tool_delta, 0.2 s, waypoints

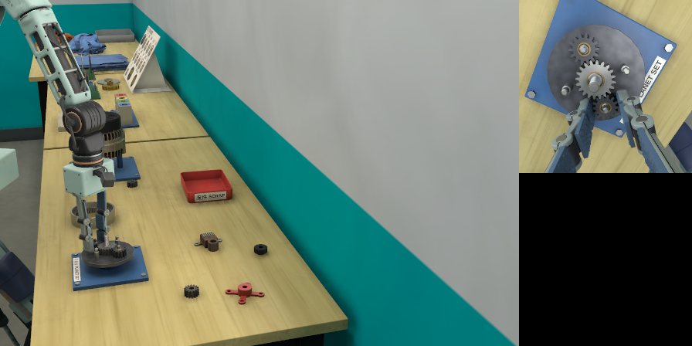R -366 640 1290, 0 100 -1, -53 -1 -85, 30. Base. Camera 1486, 0 35 94, 100 -1 0

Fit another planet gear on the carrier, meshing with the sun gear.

R500500500500500501510
